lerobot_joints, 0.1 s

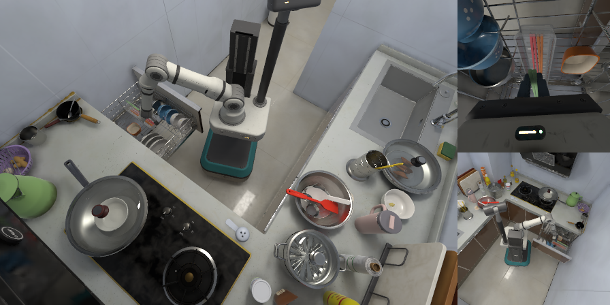R joints 77 55 105 -96 25 127, 101 -596 627, -34 -44 -83, 90 -41 -15, 13. Torso joints 383. Base. Camera 775 102 1857, -40 -6 -92, -22 98 3
{"j1.pos": 76.9, "j2.pos": 55.4, "j3.pos": 104.8, "j4.pos": -96.3, "j5.pos": 25.4, "j6.pos": 127.0, "grip.pos": 12, "t1.pos": 383.1, "forward.pos": 0.0, "left.pos": 0.0, "turn_left.pos": 0.0}

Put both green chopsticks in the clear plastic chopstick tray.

{"j1.pos": 77.2, "j2.pos": 57.3, "j3.pos": 103.8, "j4.pos": -99.2, "j5.pos": 25.3, "j6.pos": 129.9, "grip.pos": 9, "t1.pos": 383.2, "forward.pos": -0.1, "left.pos": 0.0, "turn_left.pos": 0.0}
